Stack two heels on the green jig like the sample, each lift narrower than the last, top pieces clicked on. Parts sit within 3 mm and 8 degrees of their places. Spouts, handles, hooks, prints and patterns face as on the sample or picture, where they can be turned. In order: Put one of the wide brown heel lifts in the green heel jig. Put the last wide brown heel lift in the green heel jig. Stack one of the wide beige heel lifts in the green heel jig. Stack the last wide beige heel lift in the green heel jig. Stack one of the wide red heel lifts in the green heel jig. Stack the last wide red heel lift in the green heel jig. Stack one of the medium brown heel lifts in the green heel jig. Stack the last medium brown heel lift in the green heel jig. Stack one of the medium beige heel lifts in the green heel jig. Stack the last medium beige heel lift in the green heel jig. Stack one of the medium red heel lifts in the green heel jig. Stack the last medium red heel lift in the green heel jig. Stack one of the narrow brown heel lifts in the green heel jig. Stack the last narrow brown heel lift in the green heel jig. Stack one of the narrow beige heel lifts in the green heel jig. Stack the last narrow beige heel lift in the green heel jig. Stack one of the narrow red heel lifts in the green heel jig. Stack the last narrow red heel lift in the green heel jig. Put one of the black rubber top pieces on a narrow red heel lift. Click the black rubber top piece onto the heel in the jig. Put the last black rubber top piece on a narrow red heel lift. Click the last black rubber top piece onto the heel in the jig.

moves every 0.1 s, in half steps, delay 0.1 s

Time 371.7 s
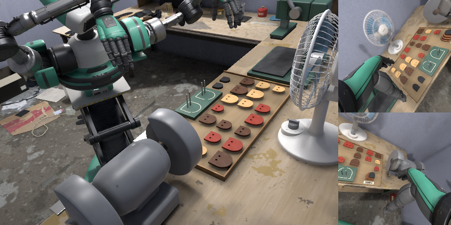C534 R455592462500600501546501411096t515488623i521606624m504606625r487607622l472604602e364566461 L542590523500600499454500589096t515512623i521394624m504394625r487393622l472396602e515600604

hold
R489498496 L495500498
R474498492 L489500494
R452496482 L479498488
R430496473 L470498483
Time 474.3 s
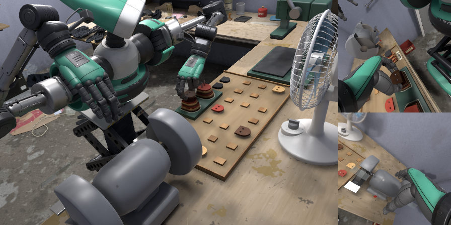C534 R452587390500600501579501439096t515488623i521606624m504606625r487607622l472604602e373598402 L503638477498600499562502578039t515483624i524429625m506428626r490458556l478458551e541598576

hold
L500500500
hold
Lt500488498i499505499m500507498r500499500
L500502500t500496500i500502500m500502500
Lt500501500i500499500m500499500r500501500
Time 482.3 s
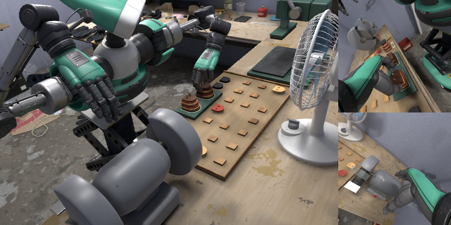C534 R452587390500600501579501439096t515488623i521606624m504606625r487607622l472604602e373598402 L518641497498600499562502579043t514485624i524427626m506426626r490457556l478458551e532608597

L503492501t500505500i500493500m500493500r500501501l500501501
L512480501t501509500i500489500m500489500r500501502
L529472500t501506500r500502506l501502505
L559478499t501503500m500495500r500501504l500501504
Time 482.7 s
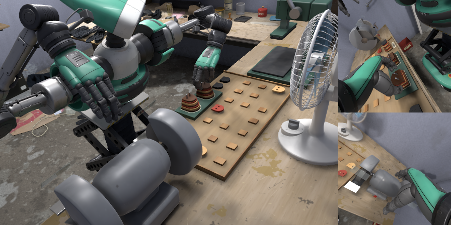C534 R452587390500600501579501439096t515488623i521606624m504606625r487607622l472604602e373598402 L521637497499600499562502579060t515492624i524417626m506416626r490458558l478459552e532607596

L585488498l501502504
L601500500r500502503l500501505e513492481
L606508500r500502504e512492479
L608512501e516494473
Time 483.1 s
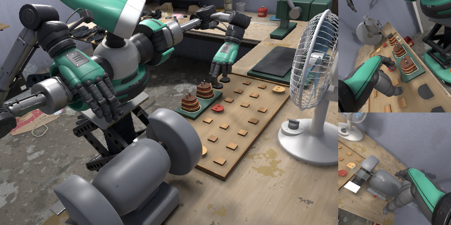C534 R452587390500600501579501439096t515488623i521606624m504606625r487607622l472604602e373598402 L541637497498600499562502579062t515492624i524415626m506415626r490461563l478461558e535606592

L607516499r500500502
L607518499r500499501
L607520499r500499501
L606520500r500499501
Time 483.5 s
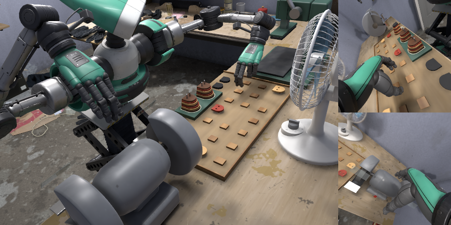C534 R452587390500600501579501439096t515488623i521606624m504606625r487607622l472604602e374598402 L564641497498600499562502579062t515492624i524415626m506415626r490460565l478461560e539606584

L606520500499500498500
L600520498e521498435
L590520499e518496433
L568514500e512496444
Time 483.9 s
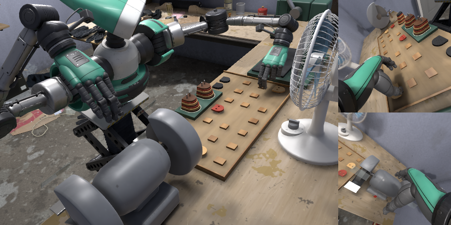C534 R452587390500600501579501439096t515488623i521606624m504606625r487607622l472604602e374598402 L583644497498600498562503579062t515492624i524415626m506415626r490460566l478461560e543606574

L544510500
L522504499
hold
hold
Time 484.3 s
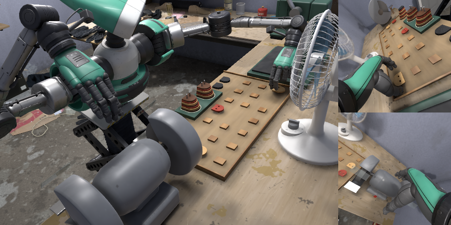C534 R452587390500600501579501439096t515488623i521606624m504606625r487607622l472604602e373598402 L591646497498600499562502579062t515492624i524415626m506415626r490460566l478461560e545606565

L498500501500500500500
L500502500t500497500i500502500m500503500
L501516502t500495500i500504500m500505500
L501528502m500505500
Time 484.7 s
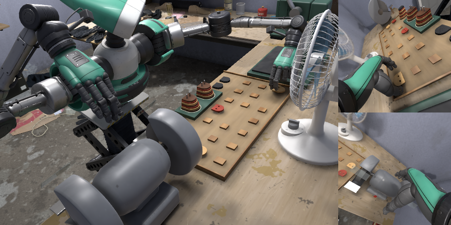C534 R452587390500600501579501439096t515488623i521606624m504606625r487607622l472604602e373598402 L591647497498600499562502579060t515491624i524416626m506416626r490460566l478461560e545606565

L501528502t500495500i500505500m500505500
L500520500t500496500i500505500m500505500
Lt500496500i500505500m500506500
L498502501t500496500i500505500m500506500
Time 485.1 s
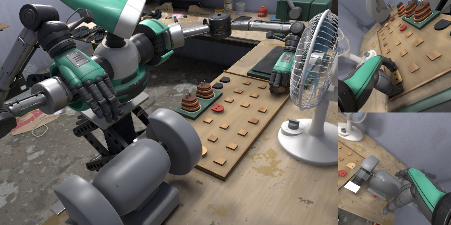C534 R452587390500600501579501439096t515488623i521606624m504606625r487607622l472604602e373598402 L591652497498600499562502579047t515485624i524423626m506423626r490460566l478461560e545608565

Lt500496500i500506500m500506500
L500500500t500496500i500506500m500506500
Lt499500500i500506500m500503500
Li500506500m500500499
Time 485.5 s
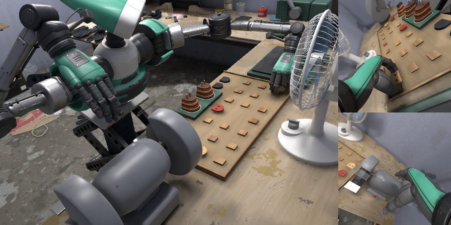C534 R452587390500600501579501439096t515488623i521606624m504606625r487607622l472604602e373598402 L591652497498600499562502579039t516483625i524428626m506428626r490460566l478461560e545608565

Lt500496499i500502499m500503499
Lt501489499i499503499m500505499r500500498l501500498
Lt502483497i499505498m500508498r500500497
L500498500t502483497i499507498l501499497
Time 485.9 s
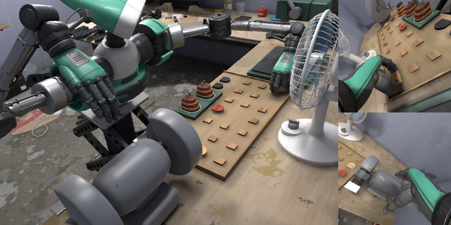C534 R452587390500600501579501439096t515488623i521606624m504606625r487607622l472604602e373598402 L591652497498600499562502579038t515482624i524430625m506429626r490460565l479461559e545608565

L498484501i499508498m500509497r500500497
L496466500r500500497l501500497
L487446500l500500498
L473436499t500484497r500500497l500500498
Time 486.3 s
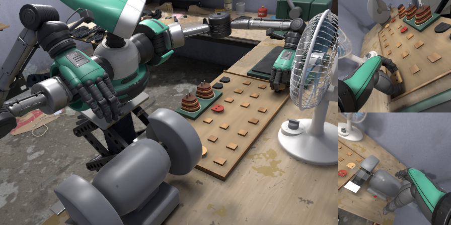C534 R452587390500600501579501439096t515488623i521606624m504606625r487607622l472604602e373598402 L591648497498600499562502579037t516482624i524430625m506429625r491460561l479461555e545607565

L449438499l500500498e491476537
L425450499r500499497l500499498
L407464499
L400476497
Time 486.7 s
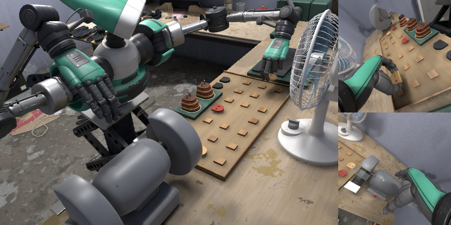C534 R452587390500600501579501439096t515488623i521606624m504606625r487607622l472604602e374598402 L579636497499600499562502579037t515482624i523430625m506430625r491459558l479460553e543603573

L397484496r499499498l500499498
L397490496
L395494497e481500544
L395496497r500498499
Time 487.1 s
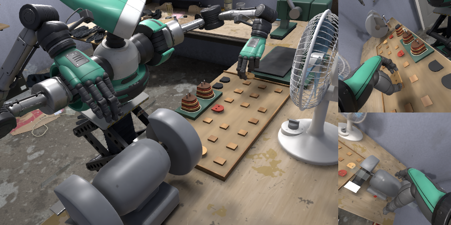C534 R452587390500600501579501439096t515488623i521606624m504606625r487607622l472604602e374598402 L557633496499600499562502579037t515482624i523430625m506430625r490458556l478459551e539604584

L395498495
L395502495
L403502496
L413502498
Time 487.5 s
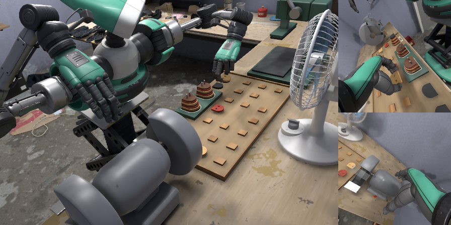C534 R452587390500600501579501439096t515488623i521606624m504606625r487607622l472604602e373598402 L535633495499600499562502579037t515482624i523430625m506430625r490457556l478459551e535605591

L436500499
L458500499
L479500498500500500500
hold
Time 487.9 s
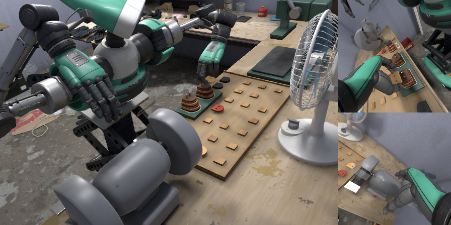C534 R452587390500600501579501439096t515488623i521606624m504606625r487607622l472604602e373598402 L523633495499600498562502579037t515482624i523430625m506430625r490457556l478459551e534605593

hold
hold
L480500514495500494500
L464500523492500488500
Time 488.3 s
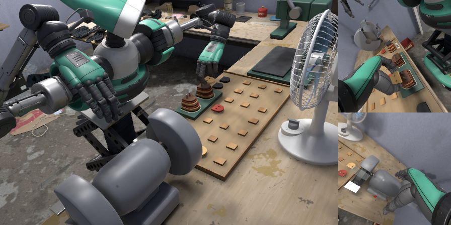C534 R452587390500600501579501439096t515488623i521606624m504606625r487607622l472604602e373598402 L522633495499600498562502579037t515482624i523430625m506430625r490457556l478459551e534605593

L471502518493500490500
L488504508
L498508501
L502512499
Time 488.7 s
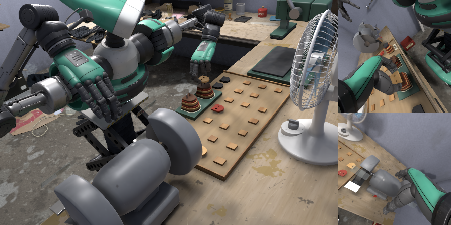C534 R452587390500600501579501439096t515488623i521606624m504606625r487607622l472604602e373598402 L517634498505600494562502579037t515482624i523430625m506430625r490457556l478459551e531606598

L502520499
L500524500
L500516500
hold
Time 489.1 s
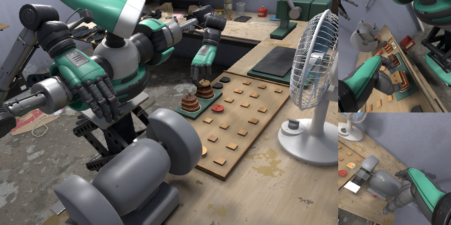C534 R452587390500600501579501439096t515488623i521606624m504606625r487607622l472604602e373598402 L518638497505600494562502579037t515482624i523430625m506430625r490457556l478459551e530607599

hold
hold
L498502501t501492499i500503500m500505499
L498504501t500501500i500501500m500501500
Li500499500m500499500
